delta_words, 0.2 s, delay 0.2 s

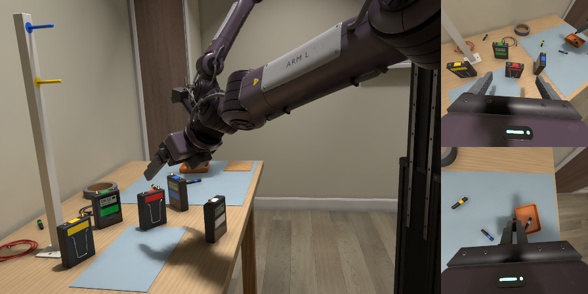R -117 259 1202, -34 89 32, 22 -26 94, 8. L -117 207 757, -56 61 56, 70 0 71, 95. Base. Camera 1145, -1 22 98, 100 6 0

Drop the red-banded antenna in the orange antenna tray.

R right 7 down 41 away 60 tipnear 8 cw 26 tipleft 14 close 8 L right 39 up 43 near 40 tipnear 9 tipright 9 B500500500
